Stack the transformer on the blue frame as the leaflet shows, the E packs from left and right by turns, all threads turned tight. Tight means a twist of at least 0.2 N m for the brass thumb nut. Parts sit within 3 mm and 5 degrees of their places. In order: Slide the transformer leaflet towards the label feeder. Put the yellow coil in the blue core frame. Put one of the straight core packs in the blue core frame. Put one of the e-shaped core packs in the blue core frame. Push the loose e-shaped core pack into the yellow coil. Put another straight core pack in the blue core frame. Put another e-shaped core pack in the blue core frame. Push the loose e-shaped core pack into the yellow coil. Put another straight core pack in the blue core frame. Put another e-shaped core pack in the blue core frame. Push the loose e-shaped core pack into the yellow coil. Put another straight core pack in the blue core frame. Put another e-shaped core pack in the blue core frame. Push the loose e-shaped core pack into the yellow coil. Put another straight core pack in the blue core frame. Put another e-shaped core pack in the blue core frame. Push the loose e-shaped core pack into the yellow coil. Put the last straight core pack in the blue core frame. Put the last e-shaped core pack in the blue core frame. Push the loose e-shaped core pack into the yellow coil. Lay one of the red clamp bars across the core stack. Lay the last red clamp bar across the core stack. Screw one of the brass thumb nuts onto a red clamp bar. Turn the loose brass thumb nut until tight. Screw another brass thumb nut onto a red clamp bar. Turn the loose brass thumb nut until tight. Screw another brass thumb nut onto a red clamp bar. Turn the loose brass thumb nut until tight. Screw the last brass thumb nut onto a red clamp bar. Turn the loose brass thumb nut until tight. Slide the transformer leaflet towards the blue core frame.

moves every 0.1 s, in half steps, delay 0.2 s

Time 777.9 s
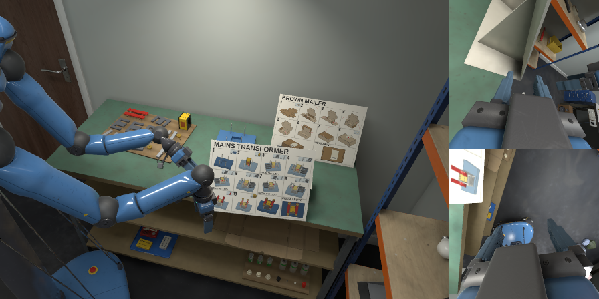C540 R487739431500600500537500407094e412696406 L481733485572556459488451413045e360704496

L492508615529502504500
L486508616529502504500
L479506615527502505500
L475506614526500507500
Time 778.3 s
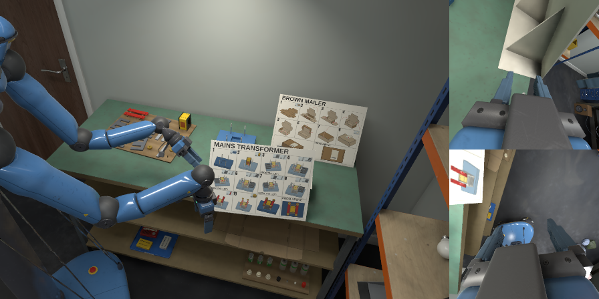C540 R487739431500600500537500407094e412696406 L480735506570563468487466407045e362702501

L470506612525500508500
L466506611523502510500
L460504612522502511500
L455504609521502513500
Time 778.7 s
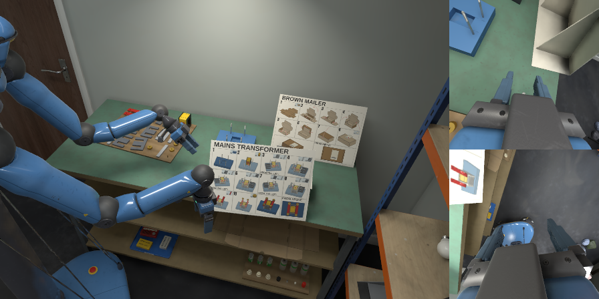C540 R487739431500600500537500407094e412696406 L474737531567572480487485402045e363701508

L450504605521502513500
L446504601518502513500
L440504599517504515500
L437502599517504515500
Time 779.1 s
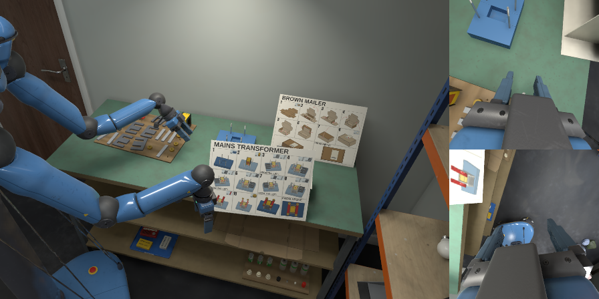C540 R487739431500600500537500407094e412696406 L465738556560580491486499401045e364698516

L432502595515502516500
L428500591512502516500
L423498587512504516500
L418500585511504518500
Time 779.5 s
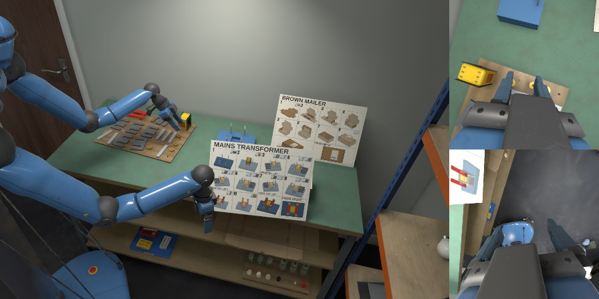C540 R487739431500600500537500407094e412696406 L451739577550586500483509402045e362696524

L414498579508502518500
L411498577508502518500
L410498572505504518500
L407494567505504518500
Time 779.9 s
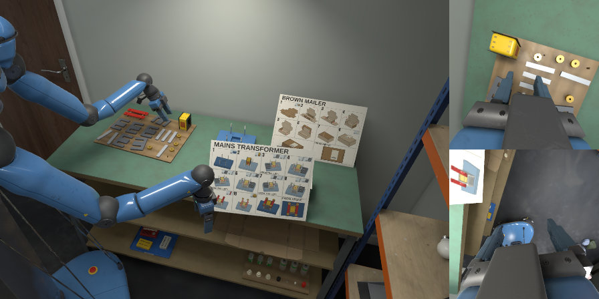C540 R487739431500600500537500407094e412696406 L433738596539592505479515403045e360693532

L402494563503504518500
L400494559501502517500
L397492553501502517539
L394492548500504518500
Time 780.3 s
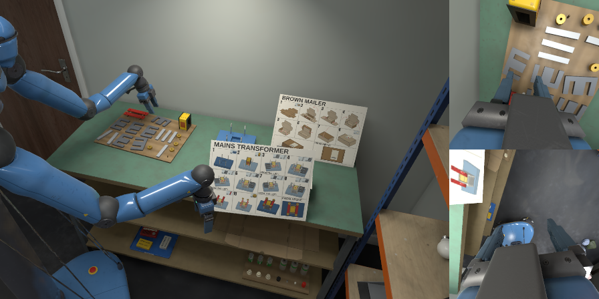C540 R487739431500600500537500407094e412696406 L412738612526596507473515405045e355691539

L395490544497504519500
L395490538495502517500
L393490534494502516500
L393490528492502515500
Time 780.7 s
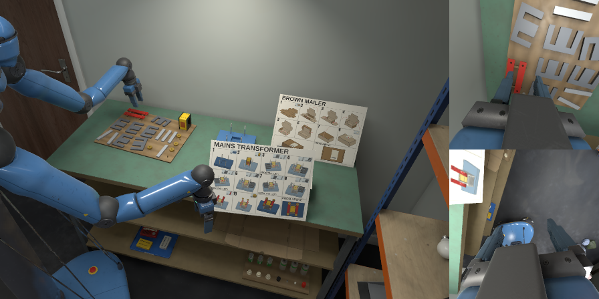C540 R487739431500600500537500407094e412696406 L389736623514599506469510405046e350688546

L407488524494502513500
L429490517496502510500
L455494509498502506500
L480498504499500504500
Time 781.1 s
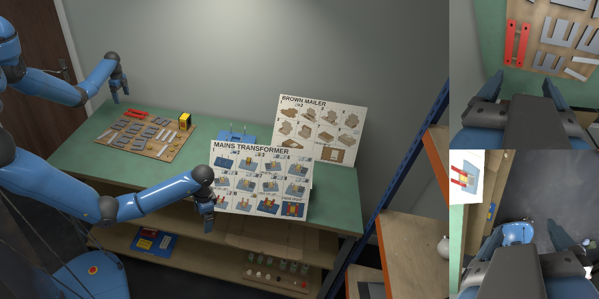C540 R487739431500600500537500407094e412696406 L366734629503600501467502406084e343684552

hold
hold
hold
hold
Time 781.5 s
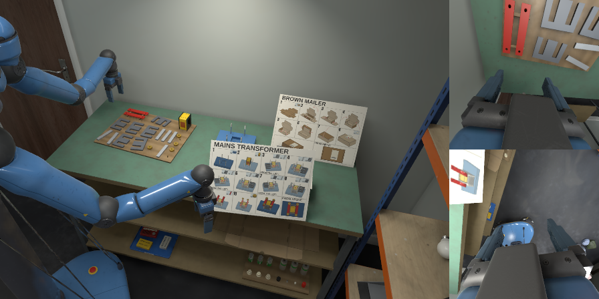C540 R487739431500600500537500407094e412696406 L360733631500600500467500406084e341683554

hold
hold
L500502500
hold
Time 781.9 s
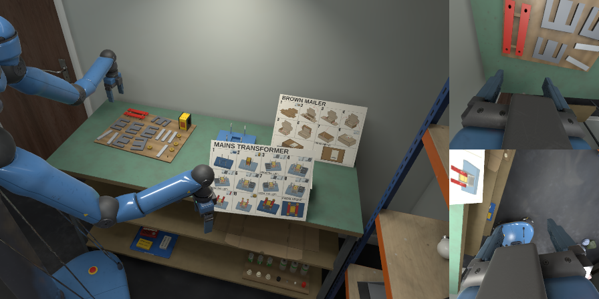C540 R487739431500600500537500407094e412696406 L360733631500600500467500406084e342683554

hold
L500498500
hold
B502499500
B505497500
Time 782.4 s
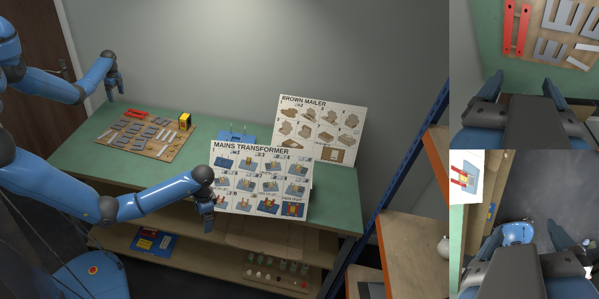C540 R487739431500600500537500407094e412696406 L360734631500600500467500406084e342683554

B509494500
B512491500
B515489500
B518487500
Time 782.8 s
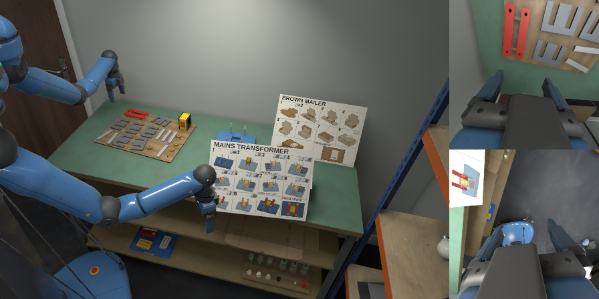C540 R489738430500600500537500407094e415696405 L363734630500600500467500406084e344683553

B521486500
B524484500
B526482500
B528480500
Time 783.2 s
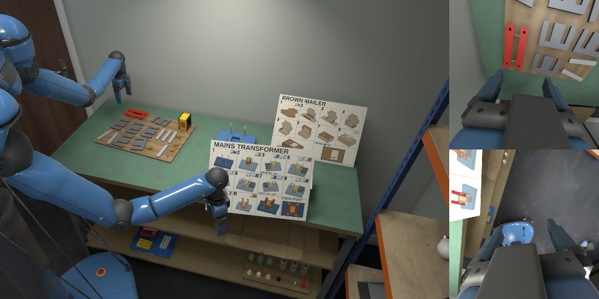C540 R500739428500600500537500407094e424696403 L373733628500600500467500406084e353683551

B530479500
B532478500
B533477500
B534476500
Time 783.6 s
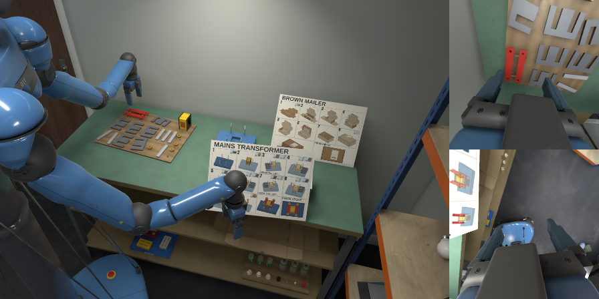C540 R515739424500600500537500407094e439696400 L389734624500600500467500406084e368683547

B535476500
B535476500
B535475500
B535475500
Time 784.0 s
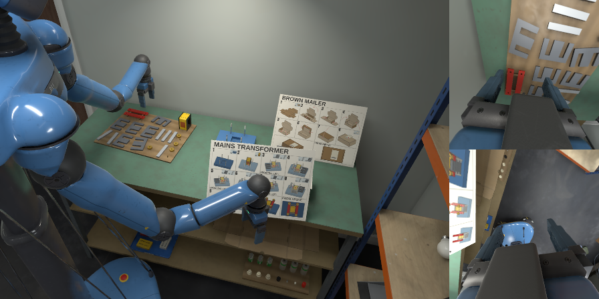C540 R533739420500600500537500407094e457696395 L407733620500600500467500406084e386683543

B535476500
B533477500
B532478500
B531479500
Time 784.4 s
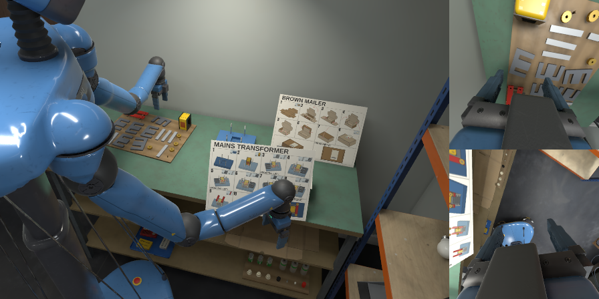C540 R552739415500600500537500407094e475696391 L426733615500600500467500406084e404683539

B529480500
B526481500
B524483499
B522485499
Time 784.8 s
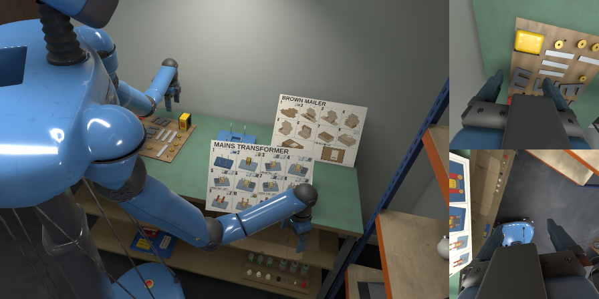C540 R568739412500600500537500407094e491696387 L441734612500600500467500406084e421683535

B519487500
B516489501
L497500500 B513491500
B509493500
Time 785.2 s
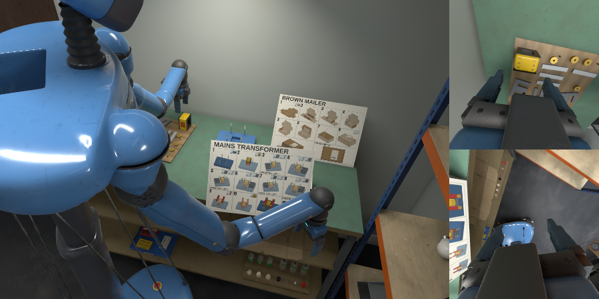C540 R579739409500600500537500407094e503696384 L453733609500600500467500406084e432683532

B506496500
hold
hold
hold
